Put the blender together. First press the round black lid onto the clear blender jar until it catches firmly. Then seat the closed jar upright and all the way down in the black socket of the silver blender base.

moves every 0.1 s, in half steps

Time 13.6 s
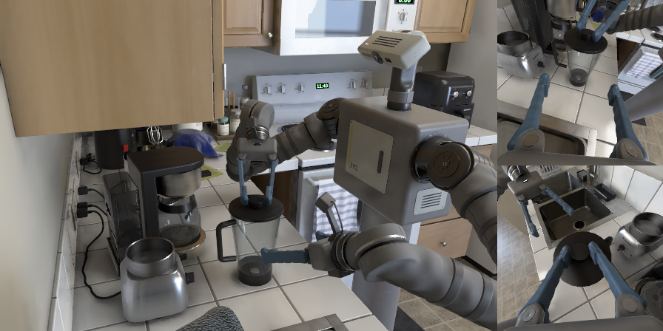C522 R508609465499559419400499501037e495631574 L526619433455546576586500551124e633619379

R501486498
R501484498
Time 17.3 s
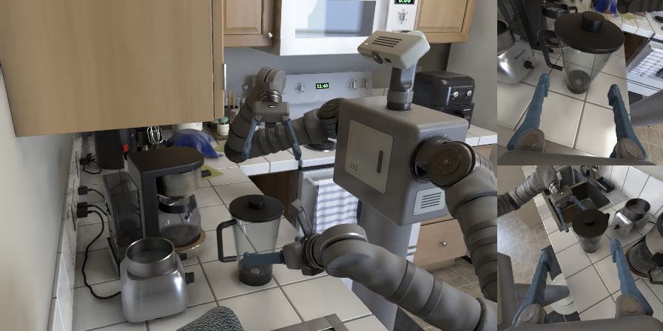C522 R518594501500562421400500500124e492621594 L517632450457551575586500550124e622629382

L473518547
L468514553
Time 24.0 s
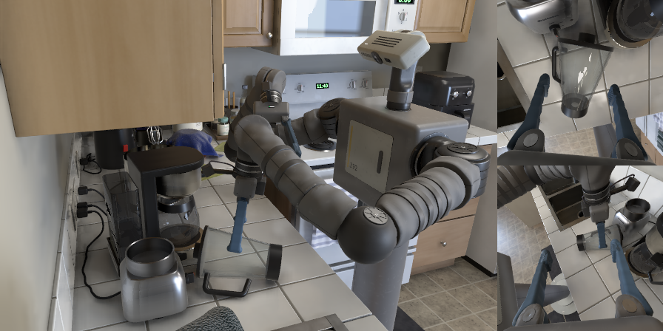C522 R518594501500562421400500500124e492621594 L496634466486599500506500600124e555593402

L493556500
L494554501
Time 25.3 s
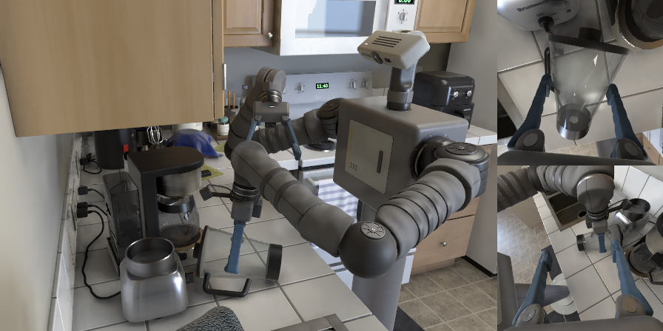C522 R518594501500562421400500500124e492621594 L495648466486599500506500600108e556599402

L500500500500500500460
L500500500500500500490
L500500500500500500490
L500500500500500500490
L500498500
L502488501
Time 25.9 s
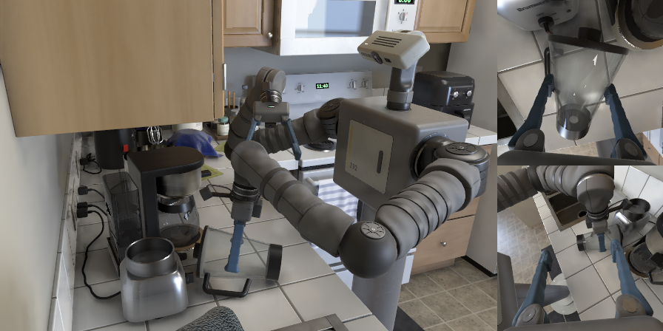C522 R518594501500562421400500500124e492621594 L495648466486599500506500600108e556599402

L503474499
L504462501
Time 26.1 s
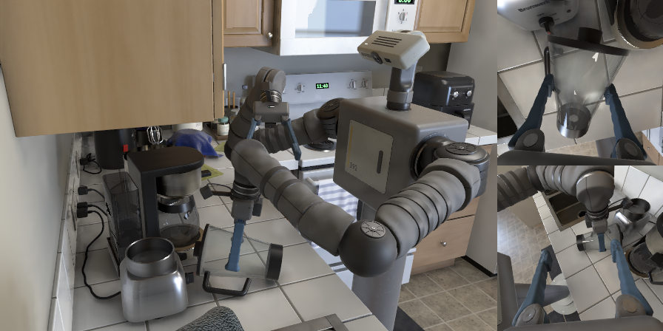C522 R518594501500562421400500500124e492621594 L495646466486599501506500600108e556599402

L503454502
L503452502
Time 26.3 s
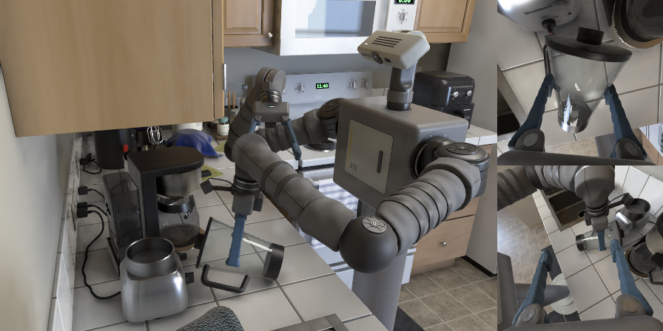C522 R518594501500562421400500500124e492621594 L495643466486599501506500600108e555597402

L503454502
L502464501
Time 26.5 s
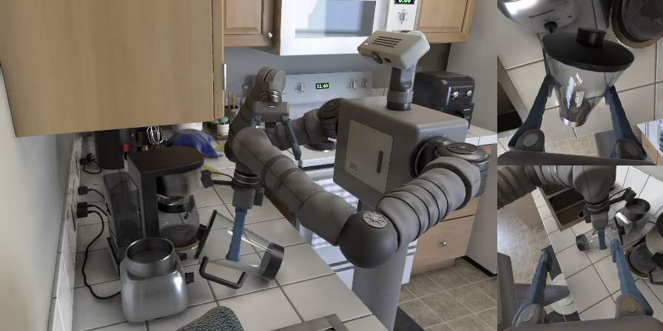C522 R518594501500562421400500500124e492621594 L496639466486599500506500600108e555594402

hold
L500490500
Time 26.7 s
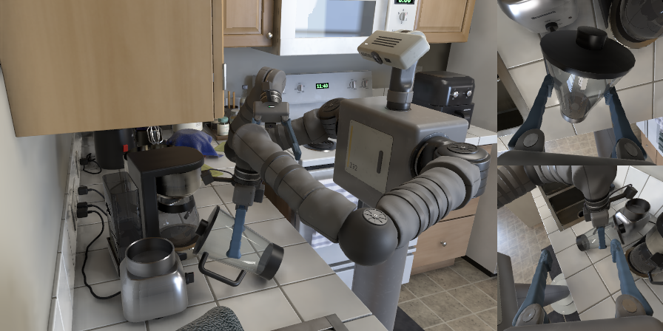C522 R518594501500562421400500500124e492621594 L496638466486599501506500600107e555593402

hold
hold
L501490498502504508500
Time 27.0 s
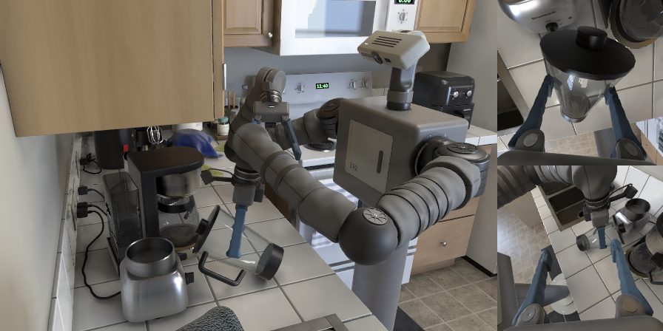C522 R518594501500562421400500500124e492621594 L496638466486599501506500600107e555593402

L502484497501508516500
L503478495503514527500
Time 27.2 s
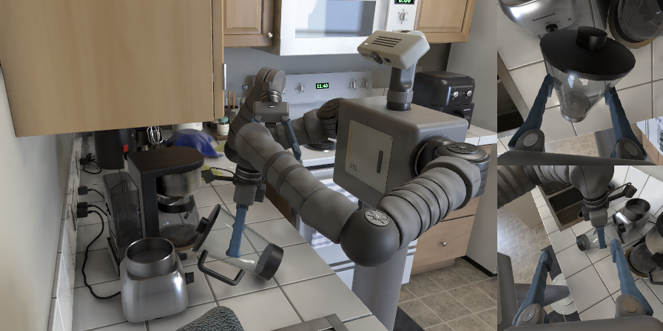C522 R518594501500562421400500500124e492621594 L496637466483598501508500600107e556593401

L505476496503518534500
L505478496504520539500
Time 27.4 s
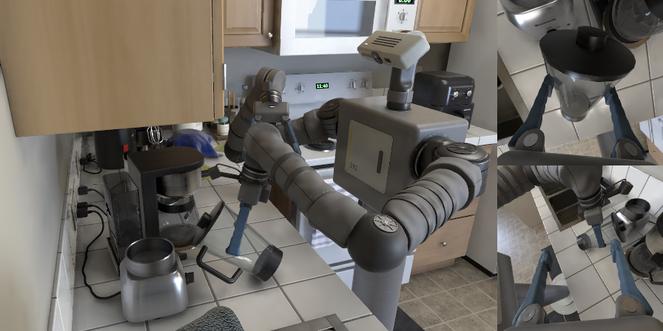C522 R518594501500562421400500500124e492621594 L496635466474597503512500599107e559595398

L506478495506522541500
L506480495508522542500
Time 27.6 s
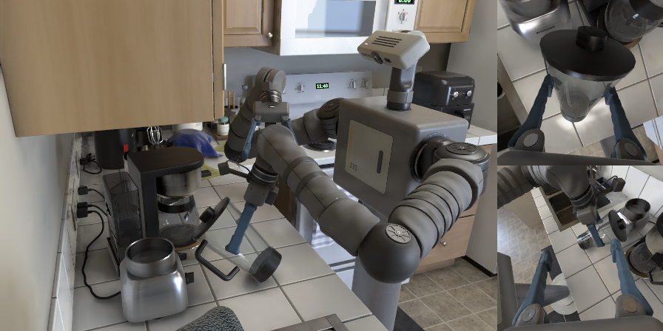C522 R518594501500562421400500500124e492621594 L496634466464593507518500598107e564597394

L506482495509522540500
L505486496510522541500
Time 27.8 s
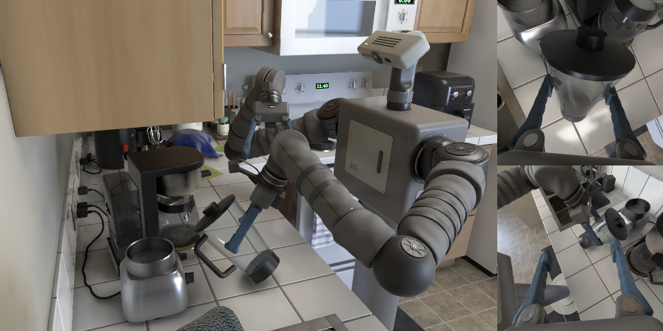C522 R518594501500562421400500500124e492621594 L497632465454588511524500597107e569601391

L505488496510522541500
L505490496513520541500
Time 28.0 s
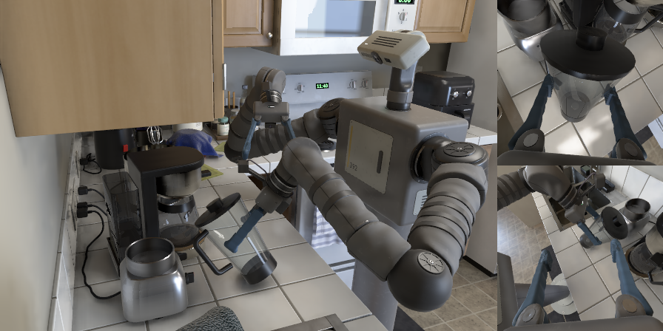C522 R518594501500562421400500500124e492621594 L497631465445582517530500595107e576606387

L505492496514520539500
L505494496514520539500
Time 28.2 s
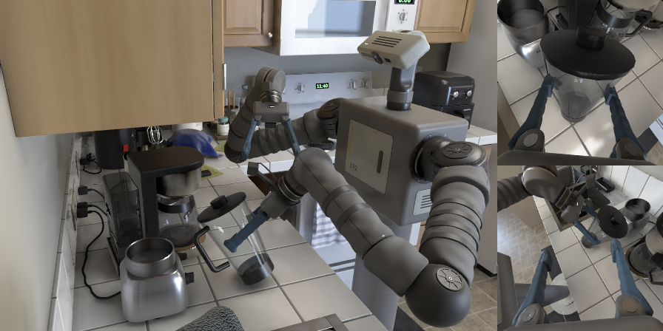C522 R518594501500562421400500500124e492621594 L497631465438575524535500594107e583611385

L505492496516522540500
L506490499517522539500
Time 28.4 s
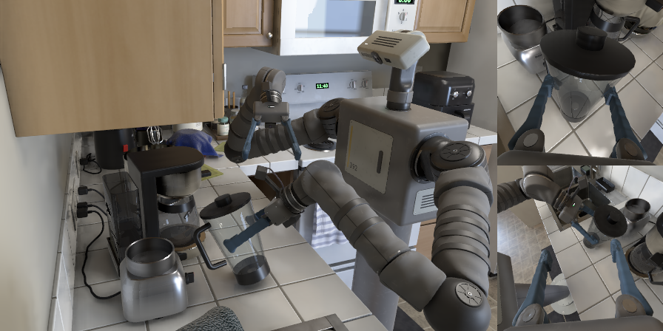C522 R518594501500562421400500500124e492621594 L498631464432566531541500591107e591616383

L506488499517522539500
L504486498520520538500
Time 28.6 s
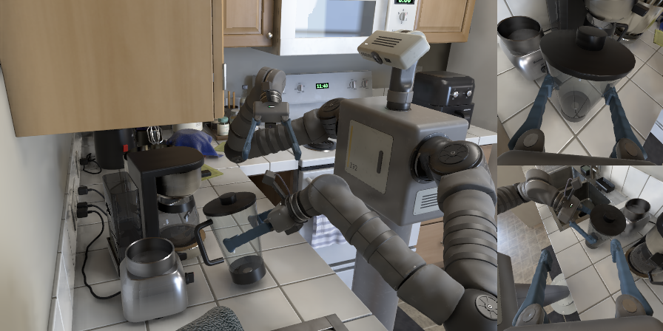C522 R518594501500562421400500500124e492621594 L498630464428558538547499589107e599620382

L504486498520520538500
L504486498519518533500
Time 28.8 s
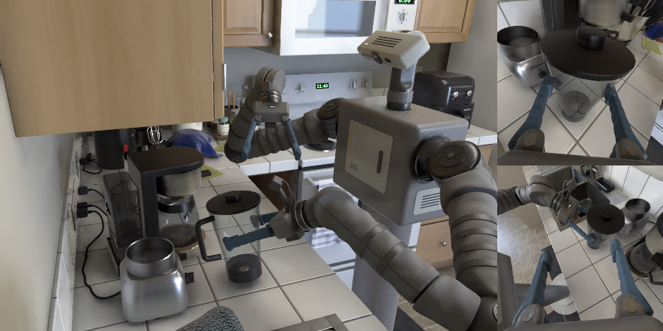C522 R518594501500562421400500500124e492621594 L498629464425548546552500586107e607624382

L504488498515514527500
L502490497511508520500
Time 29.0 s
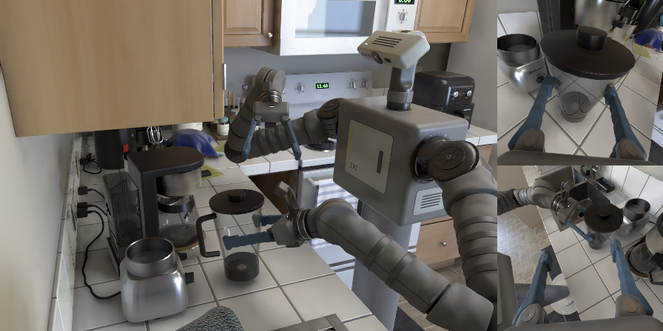C522 R518594501500562421400500500124e492621594 L499628464424539551556500583107e612625381

hold
hold
